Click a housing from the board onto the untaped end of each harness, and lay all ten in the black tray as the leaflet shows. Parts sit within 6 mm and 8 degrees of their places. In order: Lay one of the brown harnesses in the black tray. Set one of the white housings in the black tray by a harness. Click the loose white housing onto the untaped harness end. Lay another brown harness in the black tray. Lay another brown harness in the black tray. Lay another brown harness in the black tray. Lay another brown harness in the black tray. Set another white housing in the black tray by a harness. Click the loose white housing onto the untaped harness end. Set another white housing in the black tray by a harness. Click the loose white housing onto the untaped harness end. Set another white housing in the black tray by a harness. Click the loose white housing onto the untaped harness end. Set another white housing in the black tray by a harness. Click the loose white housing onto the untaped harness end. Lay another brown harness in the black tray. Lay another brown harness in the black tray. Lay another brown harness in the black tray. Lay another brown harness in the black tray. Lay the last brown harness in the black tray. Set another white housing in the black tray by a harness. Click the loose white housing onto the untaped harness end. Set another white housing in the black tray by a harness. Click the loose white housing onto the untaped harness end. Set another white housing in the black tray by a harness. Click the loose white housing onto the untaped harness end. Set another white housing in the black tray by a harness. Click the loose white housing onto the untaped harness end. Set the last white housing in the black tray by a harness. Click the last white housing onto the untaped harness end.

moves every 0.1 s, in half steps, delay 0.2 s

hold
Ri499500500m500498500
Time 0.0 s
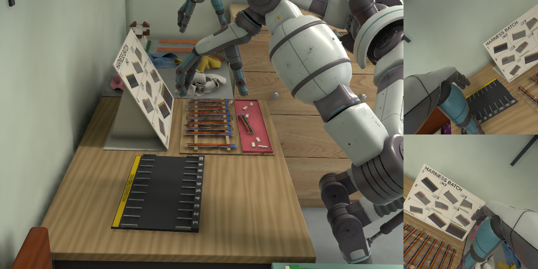C525 R506601677500600500400500507119t521486652i530630654m506630655e567579781 L511605543499600500600501493119t521514652i530370654m506370654e598624477

Ri497500500m500476498
Ri494500500m501446482
Ri493500499m502434454
Rm502453449
Rm502480464
hold
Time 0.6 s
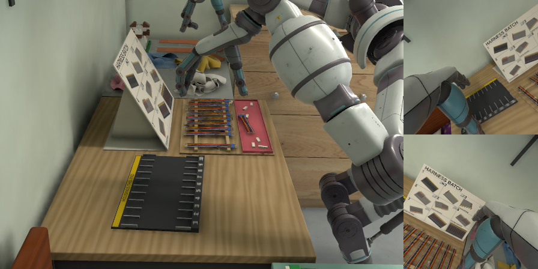C525 R506601677500600500400500507095t521486652i524628654m507574634e567579781 L511605543499600500600501493119t521514652i530370654m506370654e598624477

Rm500498492
Rm500500494
Rm500500496
R500502500 L500502500
Re502496501 Le506498499
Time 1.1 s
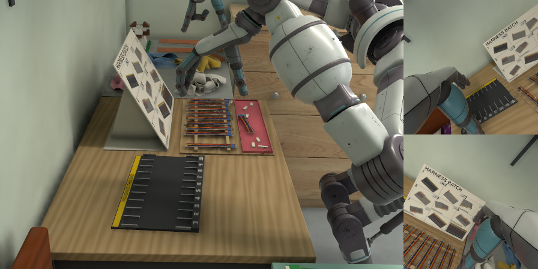C525 R506601677500600500400500507083t521486652i522625654m508554595e567579781 L511605543499600500600501493119t521514652i530370654m506370654e598624477

Re503494502 Le507494501
Re504490501 Le510492500
Re504490501 Le510492500
Re506490502 Le513490500
Re506488502 Le513490500
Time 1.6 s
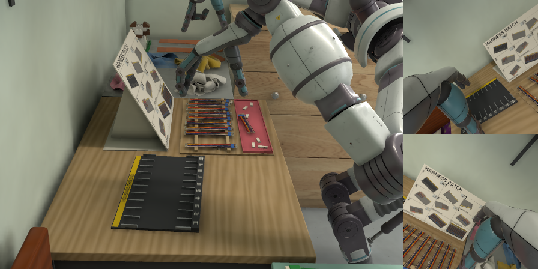C525 R506601677500600500400500507083t521486652i522625654m508554593e567578781 L511605543499600500600501493119t521514652i530370654m506370654e599623477

Re508484503 Le514488501
R500502500e508484503 L500502500e516488502
Re508482503 L500502500e517486501
Re508482503 Le517486501
Re508482503 Le519484502
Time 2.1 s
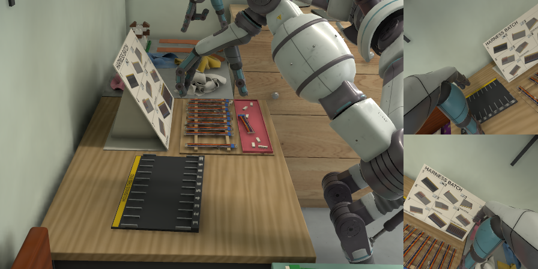C525 R506601677500600500400500507083t521486652i522625654m508554593e569574782 L511605543499600501600501493119t521514652i530370654m506370654e603620478

R500500500e509478505 Le520482503
Re510476503 Le520484503
Re508478503 Le519484505
Re509478502 L500502500e519484505
Re509476502 Le519482505
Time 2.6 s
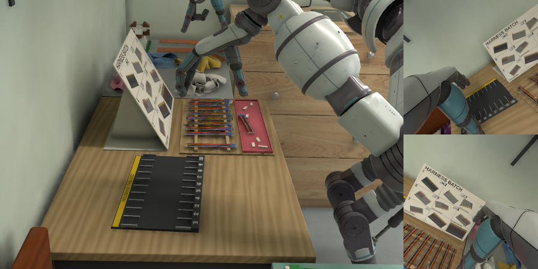C525 R506601677500600500400500507083t521486652i522625654m508554593e571569783 L511606543499600501600501493119t521514652i530370654m506370654e608616478

R500502500e509476502 Le519482505
Re509476502 Le519482505
Re509476502 Le518484506
Re509476502 L500502500e519484508
Re509474502 Le521480506
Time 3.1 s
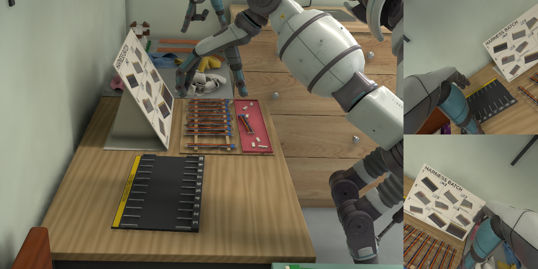C525 R505601677500600500400500507083t521486652i522625654m508554593e573563783 L511606543500600501600500493119t521514652i530370654m506370654e613611479

Re510474500 Le521480506
R503502500e510474500 Le519480508
Re510472500 Le521480509
Re511470499 Le521478509
Re511468499 L501502498e521478509
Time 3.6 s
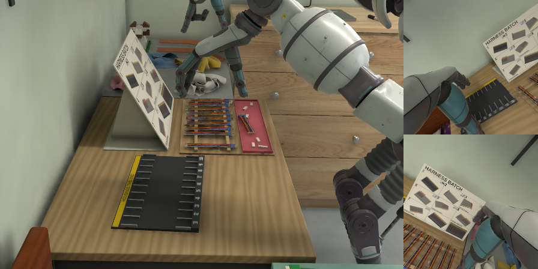C525 R506601677500600500400500507083t521486652i522625654m508554593e575556783 L511606543500600501600501493119t521514652i530370654m506370654e618607481

Re510470497 Le521478509
Re511470496 Le520478510
R500498500e512466497 Le520476510
Re514466495 Le520476510
Re514466495 Le519476512
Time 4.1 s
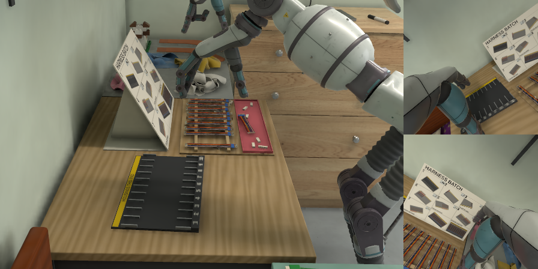C525 R506602677500600500400500507083t521486652i522625654m508554593e577548783 L511606543500600501600500493119t521514652i530370654m506370654e623601483

Re515464494 Le519476512
Re516462492 L503498500e519474512
R500498500e513468493 Le517478511
Re512476494 L500498500e513484510
Re509482495 Le508488509
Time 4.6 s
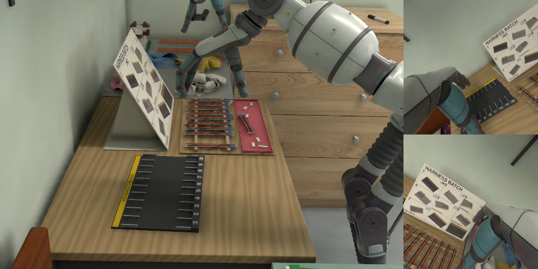C525 R506601677500600500400500507083t521486652i522625654m508554593e581539781 L511606543500600501600500493119t521514652i530370654m506370654e628595486

R500496500
Re507486498 L500496500e505490504
Le505492504
R497488500
R502500501
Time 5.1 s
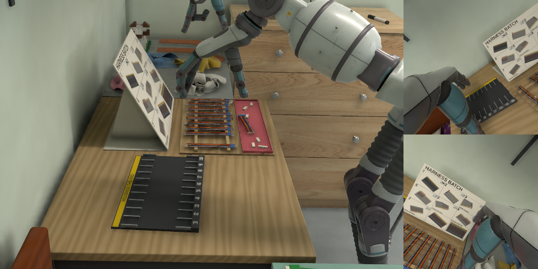C525 R506602677500600500400500507083t521486652i522625654m508554593e583534779 L511607543500600501600500493119t521514652i530370654m506370654e631592488

hold
R497494500
hold
hold
hold
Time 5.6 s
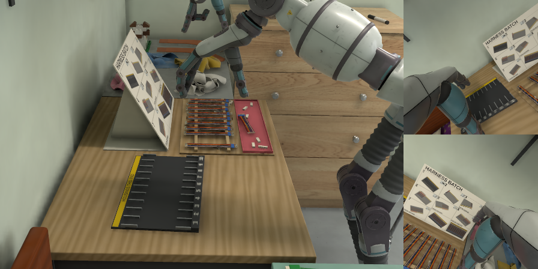C525 R506601677500600500400500507083t521486652i522625654m508554593e583533779 L511606543499600501600501493119t521514652i530370654m506370654e631591488

B500502500
B501505500
B502509501
B503513502
B503517502
B504521502
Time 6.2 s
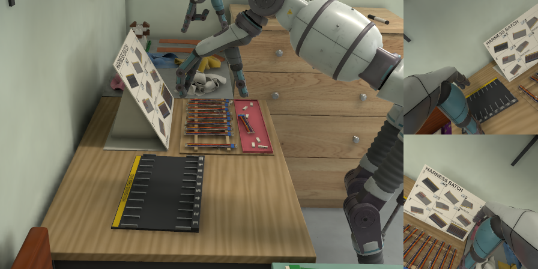C525 R505601675500600500400500507083t521486652i522625654m508554593e583533777 L510605542499600501600501493119t521514652i530370654m506370654e631591487

B505525502
B505528503
B505530503
B506533504
B507535504
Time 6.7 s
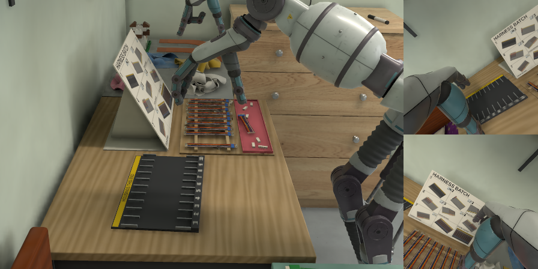C525 R502601663500600500400500506083t521486652i522625654m508554593e579533765 L508605529499600501600501494119t521514652i530370654m506370654e629591475

B507537504
B507539504
L500500500 B508540504
B508540504
B508540504
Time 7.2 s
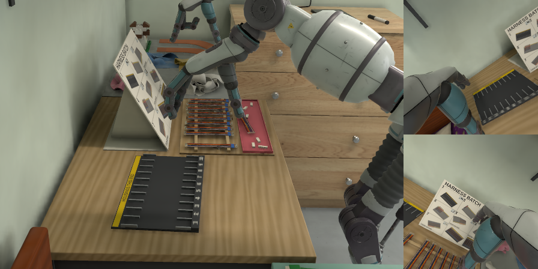C525 R497601642500600500400500505083t521486652i522625654m508554593e572533746 L505605509499600501600501496119t521514652i530370654m506370654e627591456

B507540504
B507539504
B507538504
B507536504
B506534504
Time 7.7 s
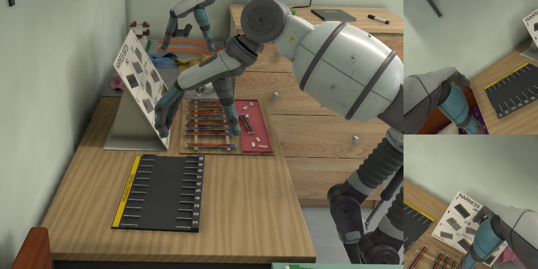C525 R492601619500600500400500503083t521486652i522625654m508554593e566533724 L502606486499600501600501497119t521514652i530370654m506370654e624591435

B506532503
B506529503
B505526503
B504522503
B503519502
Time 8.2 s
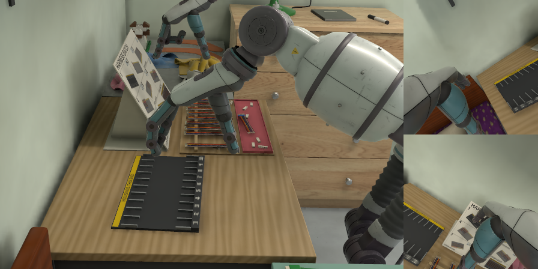C525 R487601598500600500400500502083t521486652i522625654m508554593e559533703 L499605465499600501600501499119t521514652i530370654m506370654e622591415

B503515501
B502511501
B501506501
hold
hold
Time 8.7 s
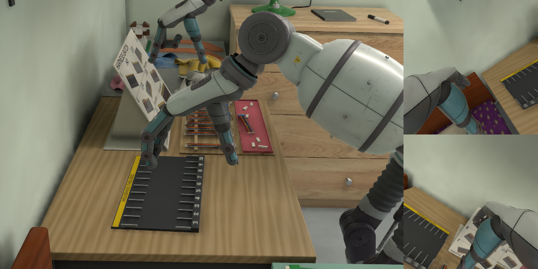C525 R486601589500600500400500501083t521486652i522625654m508554593e557533696 L498605456499600501600501499119t521514652i530370654m506370654e622591408

R502504504500498500500i499499500
R506520502500486500500t500503501i499496500
R510542503499470502500t500507501i500493500
R516568505499452502500t500510501i500493499
R523588510498438503500t500511501i500493499e545524537
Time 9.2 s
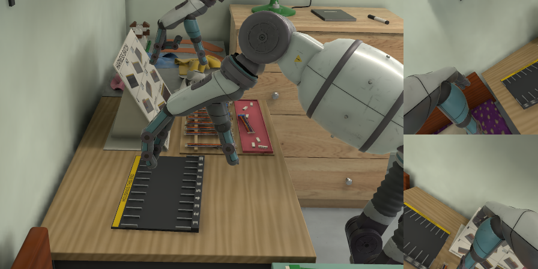C525 R486602589500600500400500497080t521487652i521621655m508554593e558533696 L498605456499600501600501499119t521514652i530370654m506370654e622591408

R526598512498430503500t500510500i500493499e541518535
R526602512496426502500t500510500i500492500e533514526
R525598510494430501500t500511500i500490496e517506513
R522588507494436501500t500509498i501490490e496484499
R519578508496444502500t500510492i502490485e481474488
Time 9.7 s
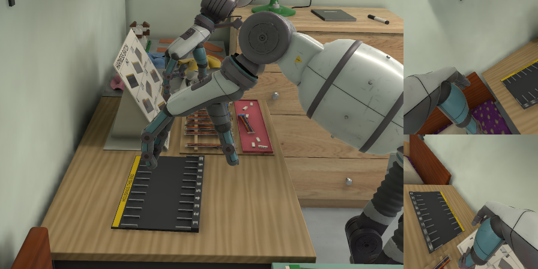C525 R491624591498600500416499446058t522503653i521609655m508554593e567539703 L499605456499600501600501499119t521514652i530370654m506370654e622591408

R514562505496454502500t502510486i503491485
R512554507497462500500t502510482i502491490
R511552506498464499500t502507487i502491496
R511554506498464499500t500506493i500497499e495542491
R511558506498460499500t500504498i500497500e510574497
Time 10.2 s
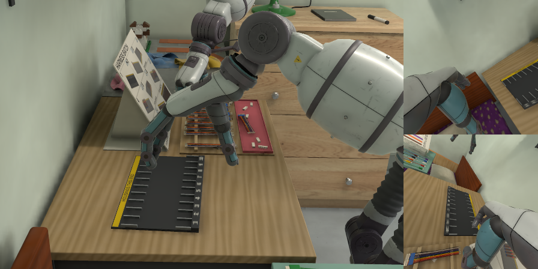C525 R496643592497600497450496413032t524521640i525591636m508554593e563534701 L498605455499600501600501499119t521514652i530370654m506370654e622591408

R517564508498458499500
R512554504497462500500t500502500
R509546502497476500500t500504500
R504534501499488502500t500503500i500497500m500500499
R502522501t500500501i500499500
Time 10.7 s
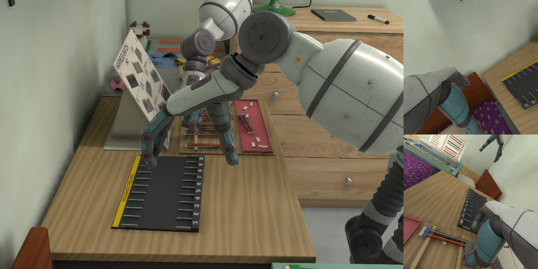C525 R499658594500600495482495402022t524527633i525585635m508554593e563550698 L498605456499600501600501499119t521514652i530370654m506370654e622591408

R500514500500498500500t500502500i500501500
Ri500501500
R500502500i500501500m500500501
hold
hold
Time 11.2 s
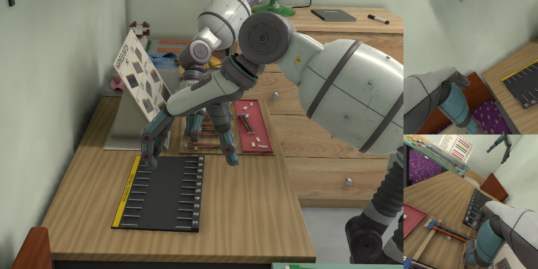C525 R500664594500600494488494401018t524531633i525585635m508554592e564555697 L498605455499600501600501499119t521514652i530370654m506370654e622591408

R502514501t500502500i500497500
R500526503t500501500i500499500
R502532501500498500500t501505499i501495499m500500498
R500526500t500500501i500499500m500500499
R500516500t500502500i500498500
R500510500t500505498i501494498m500500499
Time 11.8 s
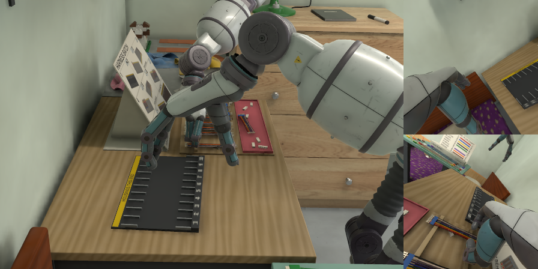C525 R500669594500600494489494401013t525534633i526582635m508554592e564558696 L498605455499600501600501499119t521514652i530370654m506370654e622591408

Rt501513495i502487495m500500496
R500504500t502515494i503485493
Rt500498502i499505503m500500502
Ri498511505m500500503
hold
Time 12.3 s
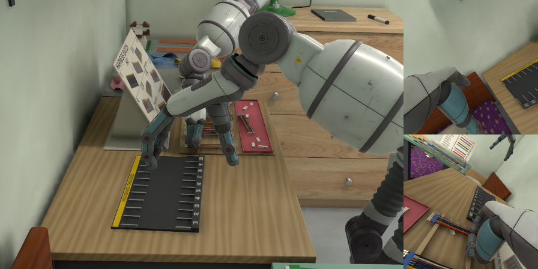C525 R500671594500600495489495401000t526547628i528568629m508554589e564560695 L498605455499600501600501499119t521514652i530370654m506370654e622591408

Rt499493503i499506503m500500502
Ri499504502
Ri499504502m500500501
Ri499504502
R500506503497500500500
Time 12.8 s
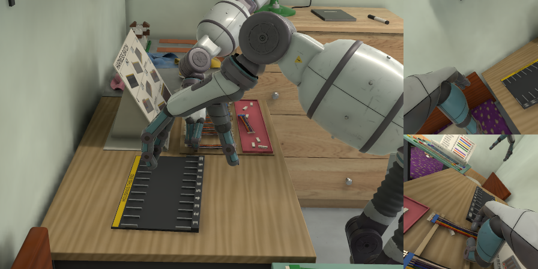C525 R500670594499600494489494401010t524536633i526580634m508554593e564559695 L499605455499600501600501499119t521514652i530370654m506370654e622591408

R500508503494500501500i499503502
hold
Ri500499500
Ri500498499
Rt499497501
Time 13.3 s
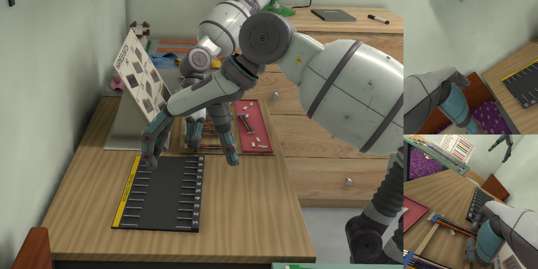C525 R500670594499600492489492401012t524537632i525583636m508554593e565561696 L499605455499600501600501499119t521514652i530370654m506370654e622591408

Rt500501500i501497498m500500499
Rt500503500i501495498m500500496
Rt500506499i501493497
R500506500500500500500t501506499m500500496
R500506497503500500500t500497502i499503502m500500503
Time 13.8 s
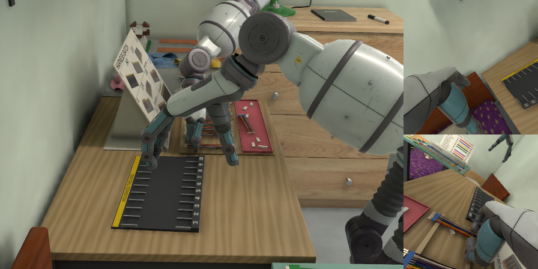C525 R500670595499600492489492401008t524538631i526578634m509554590e565561696 L499605456499600501600501499119t521514652i530370654m506370654e622591408

Rt500494503i499506503m500500503
R500506497503500500500t499493503i498508504
R502508501503500500500t500494503m500500502
Rt499494503
Rt499494503m500500501
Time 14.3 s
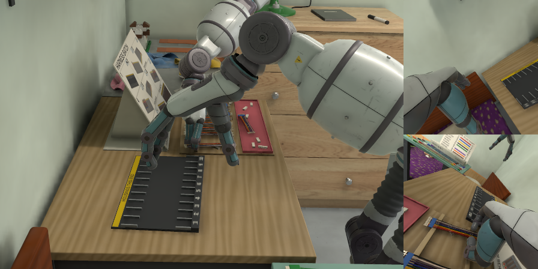C525 R500670594499600494489494401009t524538632i526581635m509554592e564560695 L499605455499600501600501499119t521514652i530370654m506370654e622591408

hold
hold
Rt500495503i500501501
hold
hold
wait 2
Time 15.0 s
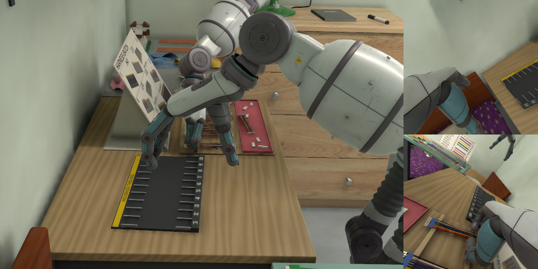C525 R500670594499600495489495401012t524536633i526582636m509554593e564559695 L499605455499600501600501499119t521514652i530370654m506370654e622591408

Rt500495503i499500500
hold
hold
hold
Ri500499500
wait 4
Rt500495502
hold
hold
Rt500496502
Rt500497501
hold
Rt500497500
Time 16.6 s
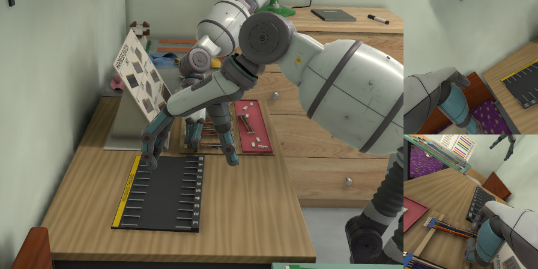C525 R500670594499600495489495401012t524535633i526581635m509554593e564559695 L499605455499600501600501499119t521514652i530370654m506370654e622591408

hold
hold
Rt500499501
hold
hold
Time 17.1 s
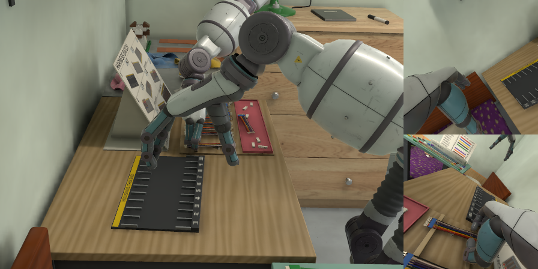C525 R500670594499600495489495401013t524534632i526581635m509554593e564560695 L499605455499600501600501499119t521514652i530370654m506370654e622591408

R500508503t500498500
hold
hold
hold
Rt500499501
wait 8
Ri500501501
hold
hold
Rt499498501
hold
hold
Ri499501501
hold
hold
hold
hold
Rt500498501
hold
Ri499501502
hold
Rt500498501
hold
hold
hold
hold
hold
hold
Rt500498501
Ri499502501
hold
hold
R500504503
R500500503
R500498503t500498501
hold
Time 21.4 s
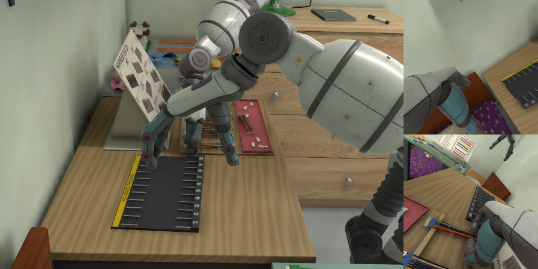C525 R500670594499600495489494401014t524533632i526581635m509554593e564560695 L499605455499600501600501499119t521514652i530370654m506370654e622591408

Rt500502500
Rt500504500i500499499
hold
R501500498
R500490500 L500502500
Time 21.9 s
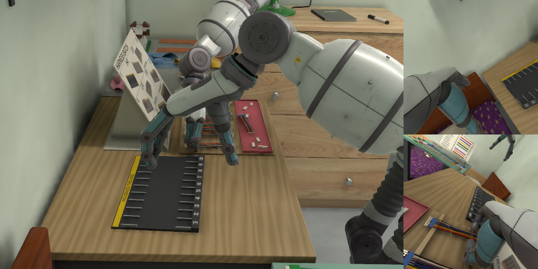C525 R500670594499600495489495401014t524533633i526582636m509554593e564559696 L498605455499600501600501499119t521514652i530370654m506370654e622591408

R499478502i500499500
R498474503
R497480500
R496488499
R496492499
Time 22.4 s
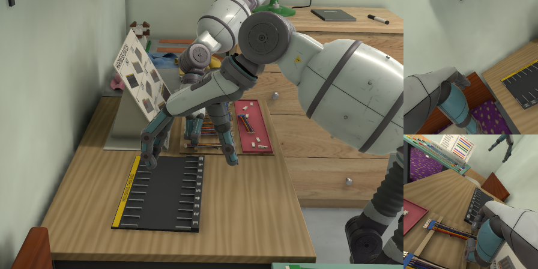C525 R500666595499600495489495401012t524535633i526581636m509554593e565557697 L498605455499600501600501499119t521514652i530370654m506370654e622591408

R499496502
hold
hold
R500500500
hold
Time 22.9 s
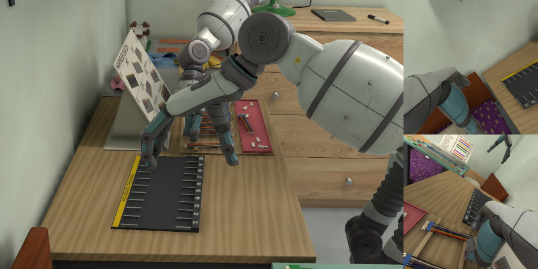C525 R499664595499600495489495401012t524535633i526581636m509554593e565557697 L498605455499600501600501499119t521514652i530370654m506370654e622591408

hold
R499488507e501486506
R498474519
R497476546
R497490569
R496502583e538498532
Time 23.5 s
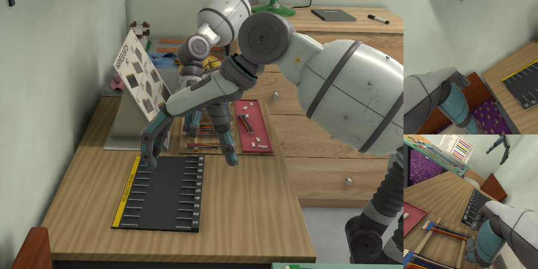C525 R499660597499600495489495401012t524535633i526581636m509554593e565554698 L498605455499600501600501499119t521514652i530370654m506370654e622591408

R494506579e533498526
R497514553
R499520524
R499518507
R500512503
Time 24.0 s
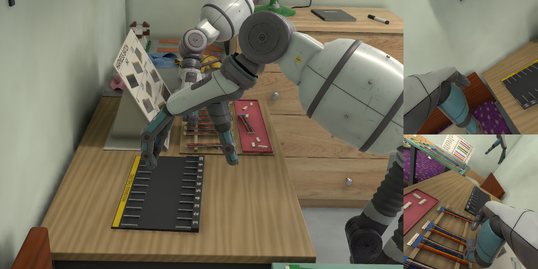C525 R498662615499600494489494401012t524535633i526581636m509554593e574554705 L498605456499600501600501499119t521514652i530370654m506370654e622591408

R499504502
R499502502
R499502502500502500500
R500502500
hold
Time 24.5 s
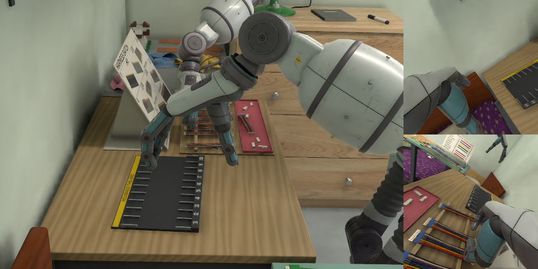C525 R498664615499600495489494401012t524535633i526581636m509554593e574556705 L498605455499600501600501499119t521514652i530370654m506370654e622591408

hold
R504514498
R507526498
R507532498
R503526500
R501518498
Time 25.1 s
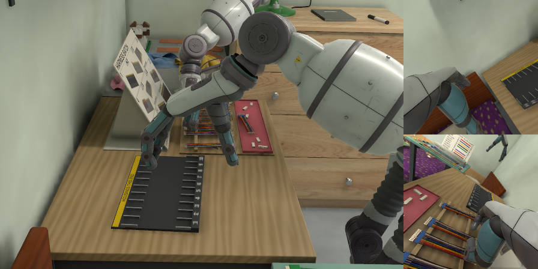C525 R498667615499600495488494401012t524535633i526581636m509554593e574557704 L498605455499600501600501499119t521514652i530370654m506370654e622591408

R501512498
Rt500500501
hold
R500508500t501501502i501496500
Rt501503501i501495500
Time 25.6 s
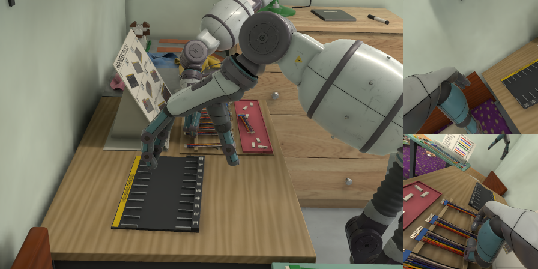C525 R499670615499600495488495401010t524536632i526580635m509554593e574559703 L499605455499600501600501499119t521514652i530370654m506370654e622591408

Rt500503501i500495500
Rt500498501i500499500
Rt501502499i501495498m500500498
Rt501507497i502491496m500499496
Rt501511496i502489495
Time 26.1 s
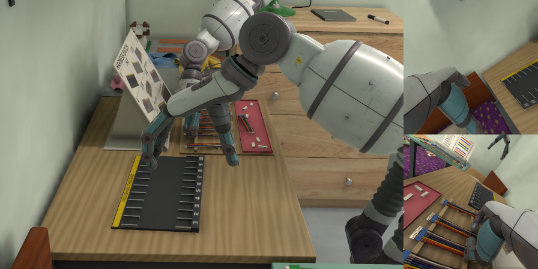C525 R499670615499600495488495401007t524538633i526577636m509554593e574559703 L499605455499600501600501499119t521514652i530370654m506370654e622591408

Rm500500496
Rt501512496i502488495m500500496
Rm500500496
Ri502487494m500500496
hold
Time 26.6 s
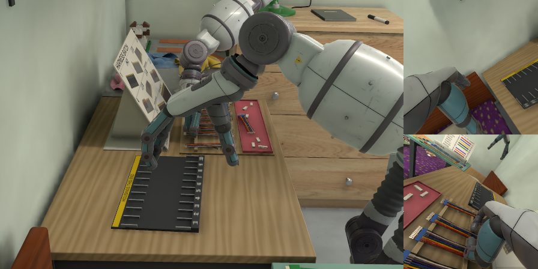C525 R498670615499600495488495401007t524538632i527577635m509554587e574559703 L499605455499600501600501499119t521514652i530370654m506370654e622591408

Rm500500496
R502496501e499490502
R502476501m500501497e499478507
R500450500
R500430500
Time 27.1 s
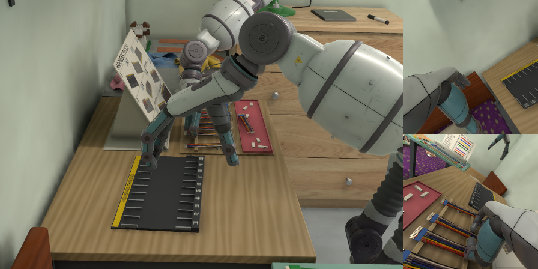C525 R499670615499600495488495401007t524538633i527577635m509554581e573559703 L499606455499600501600501499119t521514652i530370654m506370654e622591408

R497428488t501513494m500501498
R490438467
R482460438e463480479
R475482412e443490459
R471496394e433500443
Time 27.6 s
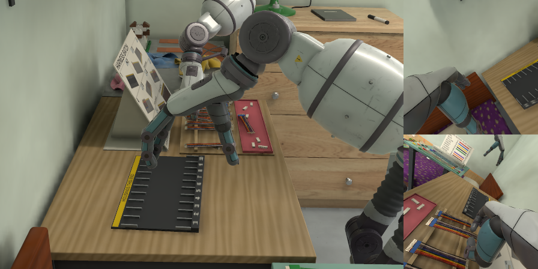C525 R498654612499600495488494401008t524538633i527576635m509555579e574551706 L499605456499600501600501499119t521514652i530370654m506370654e622591408

R471500391e432506437
R472500392500502500500e435506434
R474502394e437506431
R469496393e438502427
R469498393e440504423
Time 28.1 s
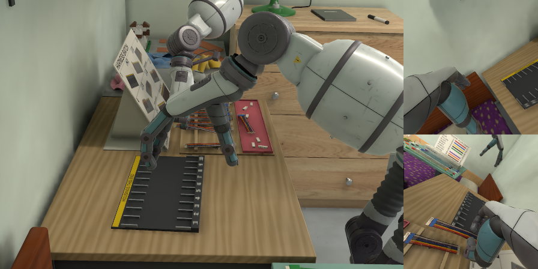C525 R490652584500600495487495401008t524538633i527576635m509556578e554551688 L498606455499600501600501499119t521514652i530370654m506370654e622591408

R472502392e445506421
R472502392e448504417
R471500391499502502500i502489495e451504414
R471498391e455506412
R472502392e459508410
